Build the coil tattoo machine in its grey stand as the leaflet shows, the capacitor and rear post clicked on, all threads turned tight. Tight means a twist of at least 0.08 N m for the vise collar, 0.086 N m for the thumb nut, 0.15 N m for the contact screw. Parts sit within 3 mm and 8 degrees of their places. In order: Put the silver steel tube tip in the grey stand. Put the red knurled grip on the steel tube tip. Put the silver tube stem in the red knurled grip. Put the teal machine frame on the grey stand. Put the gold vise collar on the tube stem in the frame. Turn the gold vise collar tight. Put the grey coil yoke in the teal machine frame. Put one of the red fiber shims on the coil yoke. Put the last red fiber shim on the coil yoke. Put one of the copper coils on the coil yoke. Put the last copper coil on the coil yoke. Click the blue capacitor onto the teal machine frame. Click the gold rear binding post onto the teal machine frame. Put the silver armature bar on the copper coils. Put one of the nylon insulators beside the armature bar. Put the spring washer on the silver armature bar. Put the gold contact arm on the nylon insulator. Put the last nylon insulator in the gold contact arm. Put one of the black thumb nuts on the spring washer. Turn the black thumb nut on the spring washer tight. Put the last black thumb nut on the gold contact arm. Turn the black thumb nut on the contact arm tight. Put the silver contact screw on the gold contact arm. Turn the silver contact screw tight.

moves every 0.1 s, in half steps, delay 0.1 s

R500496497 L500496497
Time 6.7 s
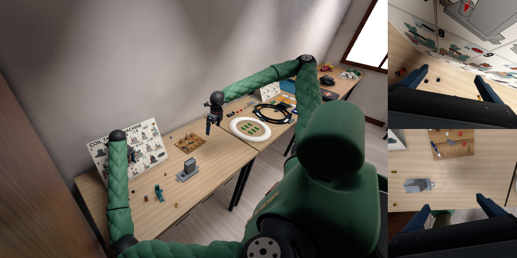C537 R539675482500600500560500580110e656573501 L412711430500600500560500580110e447703318

L500496497 B499497500
B498488500
B496476500
B494466500
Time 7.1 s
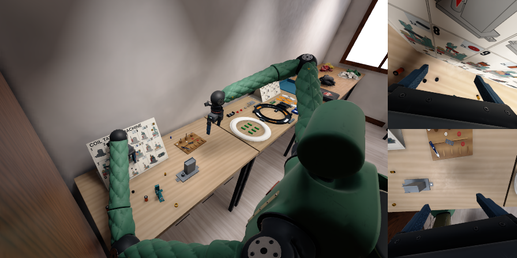C537 R541675483500600500560500580110e658573503 L414712432500600500560500580110e449703320

B493460500
B492457500
L500498497 B492457500
R496496493 B493462500
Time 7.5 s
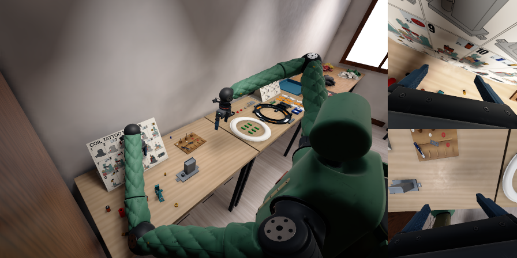C537 R556675497500600500560500580110e671574515 L429711445500600500560501580110e462703331

B495471500
B497480500
hold
hold
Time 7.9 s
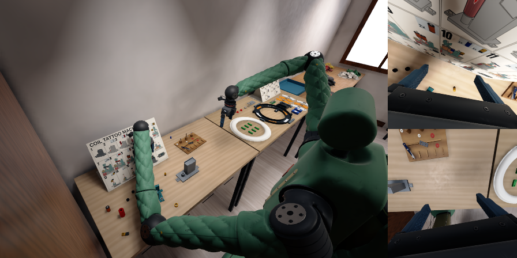C537 R563675504500600500560500580110e678573524 L436711452500600500560500580110e471704339

hold
hold
hold
R506498501 L504496499
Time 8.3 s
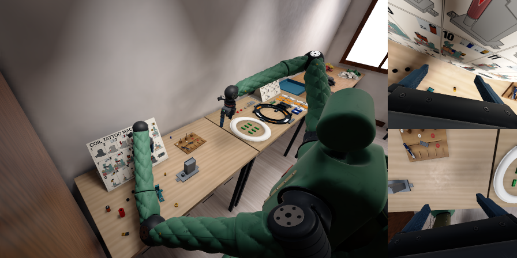C537 R563675504500600500560500580110e680573524 L436712452500600500560500580110e472704340

L500498497e479472494
Le461448480
Le457440479
Le459438482
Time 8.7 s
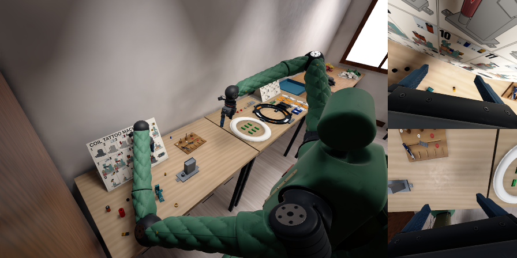C537 R563675504500600500560500580110e680573524 L436712453500600499560501580110e467698337

Le463438486
Le466436489
Le468434490
Le471434493
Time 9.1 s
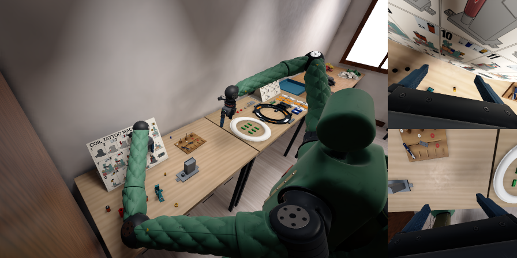C537 R563675504500600500560500580110e680574524 L436712452500600499560501580110e458685331

Le475436497
Le484454503
hold
hold
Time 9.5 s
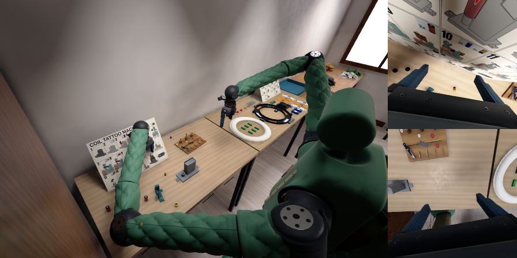C537 R563675504500600500560500580110e680573524 L436712452500600499560501580110e453671327

hold
L499492498
L490476503503500503500
L477458513505500509500
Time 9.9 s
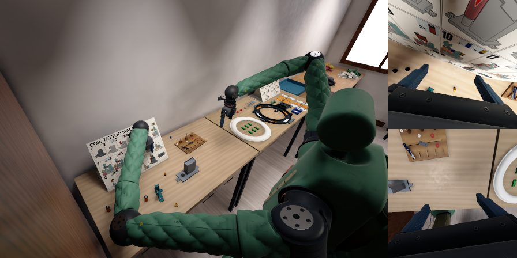C537 R563675504500600500560500580110e680573524 L436711452500600500560500580110e452671327

L468434524506500513500
L463416530507500515500
L458402534508502519500e493444539
L459394536509502521500e495442541
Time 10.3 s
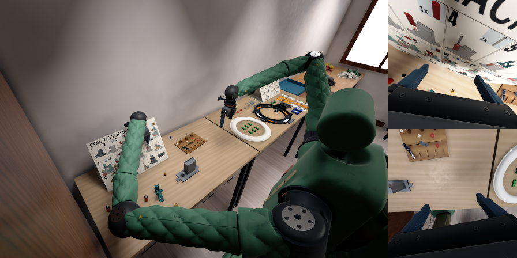C537 R563675504500600500560500580110e680573524 L428696458490599504560503580110e451664331

L459384536511500522500e496438542
L463384533509500521500
L464384529509502521500
L469386528509502521500
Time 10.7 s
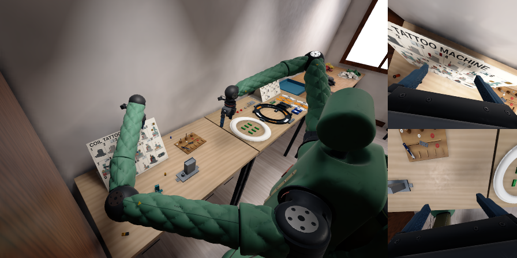C537 R563675504500600500560500580110e680573524 L419671467474596511560507580110e449650337

L473384527509500521500e504440536
L475382526509500521500e505438535
L478378523509502521500e507440533
L482378522511502520500e509446536
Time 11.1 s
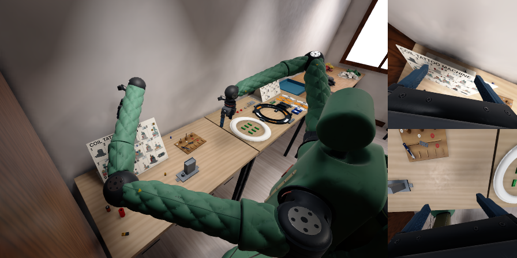C537 R563675504500600500560500580110e680573524 L413646473460590518559511580110e449637343

L484376518511502520500e509442534
L487376516509502521500
L491380515509502521500
L494378515509502521500
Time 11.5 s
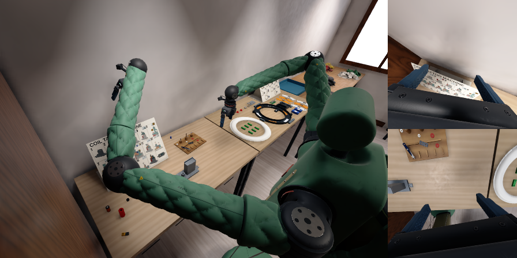C537 R563675504500600500560500580110e680573524 L409617479446580525559515580110e451620348

L497372513509500521500e517438530
L499374508509500521500e517438527
L504374507511502520500e517442524
L507372505511502520500
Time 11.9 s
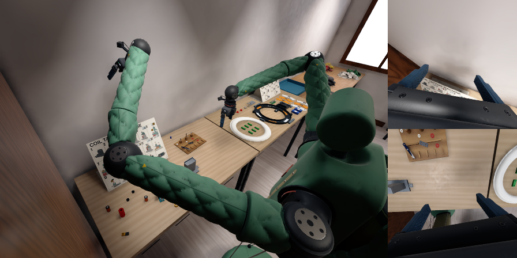C537 R563675504500600500560500580110e680573524 L409593482436571530557518580110e453610350

L510374502508502519500
L511378501508502519500
L516376500509502521500e523444522
L519382498508502519500e525444521
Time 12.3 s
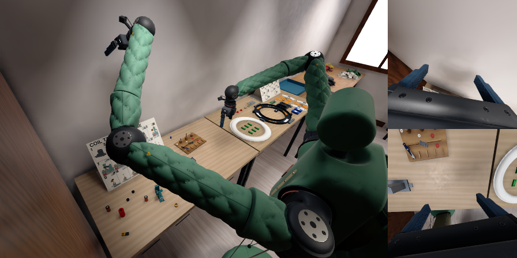C537 R563675504500600500560500580110e680573524 L411566483427558535555521581110e456597353

L518394493508500516500e522456518
L515416493506500513500e519466520
L509444495505500509500
L506466495502500506500
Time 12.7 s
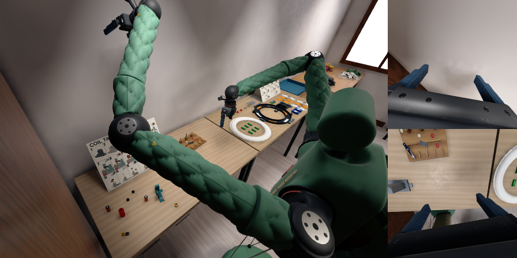C537 R563675504500600500560500580110e680573524 L414545483421548538553523581110e460585354

L502486496
hold
hold
hold
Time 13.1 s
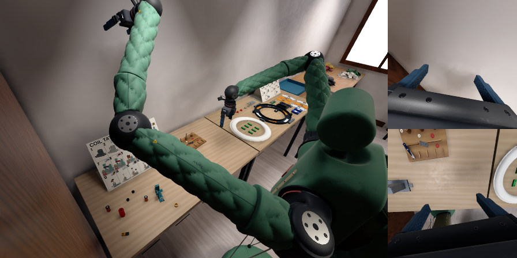C537 R563675504500600500560500580110e679573524 L415543483420547538553524582110e461583354

hold
hold
L502496493
L504494492
hold
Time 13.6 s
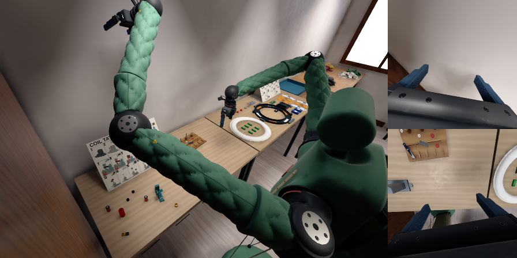C537 R563675504500600500560500580110e680573524 L415543483420546538553524582110e461583354

L501496494
hold
hold
B500500501
B500500511
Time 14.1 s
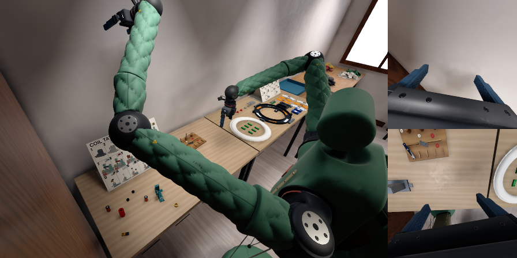C537 R563675504500600500560500580110e680573524 L415542483420547538553524582110e461583354

B500500528
B500499543
B500499549
B500500546
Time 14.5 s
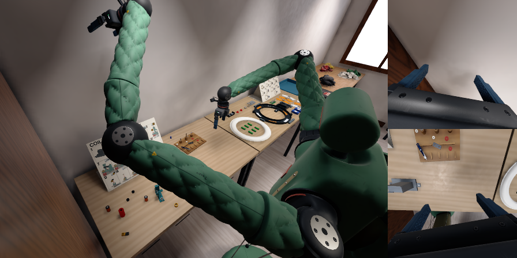C537 R548675497500600500552500585110e665573527 L403542462417546530544524586110e461583340

L506496498 B500501534
hold
hold
hold
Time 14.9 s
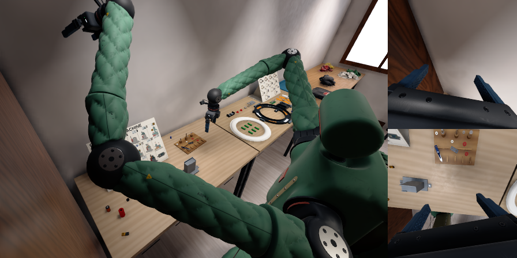C537 R536675490500600500546500589110e649573530 L394542443415547524538524589110e462583325

hold
hold
hold
hold
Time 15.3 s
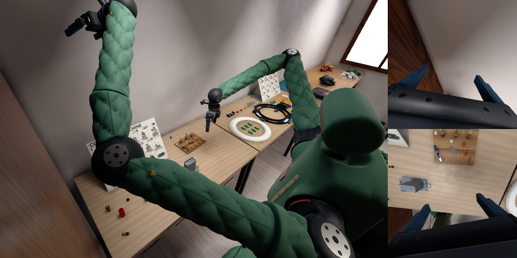C537 R537675490500600500545500589110e648573530 L395542444415547524538524589110e462583324

hold
hold
hold
L502498496
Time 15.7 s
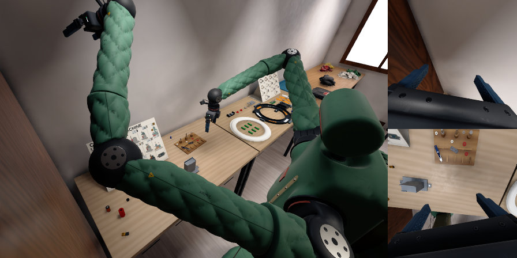C537 R536675490500600500545500589110e648573530 L394542443415547524538524589110e462583324

L499498493
R500496497
R503494500500502500500
R506494508501504502500
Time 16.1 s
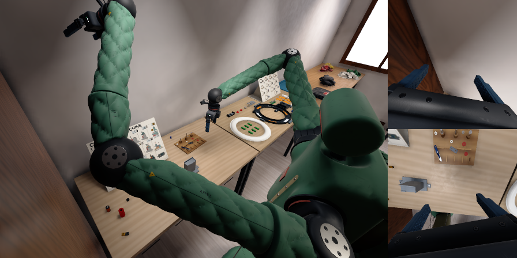C537 R537675490500600500546500589110e648573530 L394543443415547524538524589110e462583324

R509494511503504500500
R511492514503504500500e496496498
R511492517503504500500e499494498
R512490518503506500500e502498499
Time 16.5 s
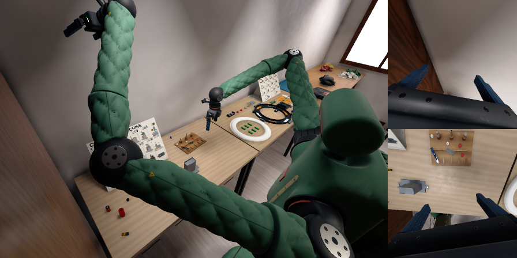C537 R538674494499600501548499588110e651573530 L395543443415547524538524589110e462583324

R514490520503508500500e504500499
R516490523501508502500e506500498
R517488524501508502500
R519488526503508500500
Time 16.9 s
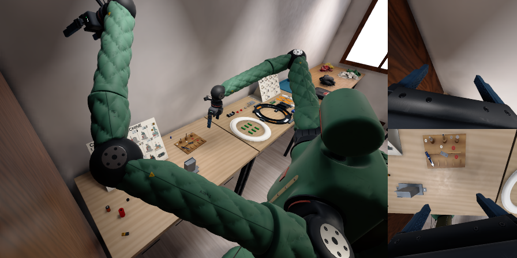C537 R541673499499600502553499585110e656573529 L394542443415547524538524589110e462583324

R521490529503510500500e512502498
R523490531503510500500e513498497
R524488529503512500500e514502499
R525490531503512500500e517504499
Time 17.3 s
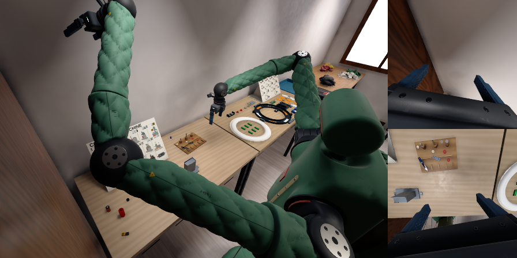C537 R545671506498600504559498581110e664575529 L394542443415547524538524589110e462583324

R527492532501512502500e522506498
R528490531501512502500e522506498
R529492533501512502500e523508499
R531494532501514502500e520510499
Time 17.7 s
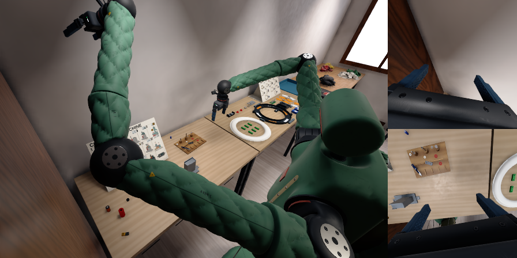C537 R551670514497600505567498575110e672578528 L394542443415547524538524589110e462584324

R532494533501514502500e522512498
R532496533501514502500e522512498
R531498529501514502500
R532500526501514502500
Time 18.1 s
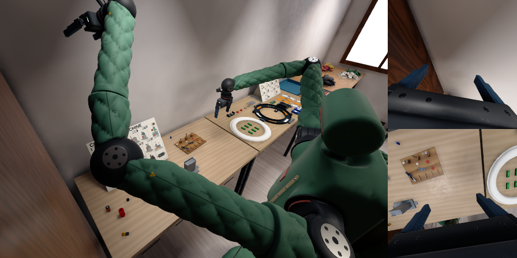C537 R558670522496600505574499567110e682582528 L394542443415547524538524589110e462584324

R532502526500512500500e518520500
R532504526498512501500e517518499
R529506523498514501500e517522502
R529508520498514501500e515528503
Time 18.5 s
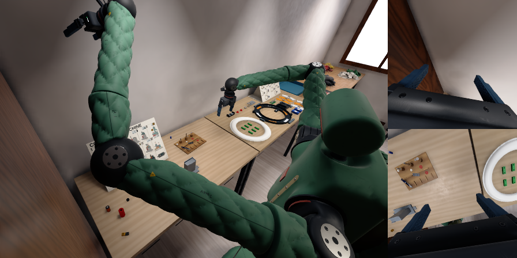C537 R564672528496600505581501558110e692591527 L394542443415547524538524589110e462584324

R528510518498512501500e515530503
R524510517498510501500e514534504
R521512513497510500500e509544508
R519516510496512501500e510554510
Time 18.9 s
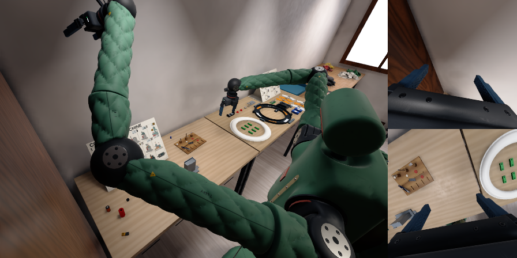C537 R569674532495600503585503552110e696595526 L394543443415547524538524589110e462584324

R514518507497510503500e509560511
R509518505497508503500e503570513
R507520502496508501500e496582517
R503520500496508501500e496584517
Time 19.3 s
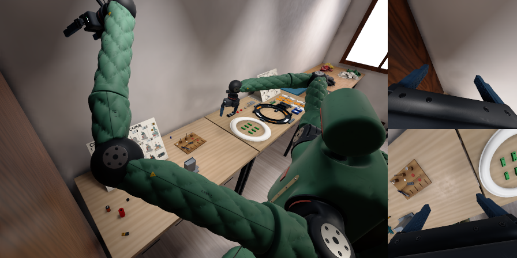C537 R571679535493600500589506545110e700602526 L394543443415547524538524589110e462584324

R502518499497506500500e493582516
R497520497497506500500e488586517
R492520494496506501500e486586517
R488520492496504501500e478584518
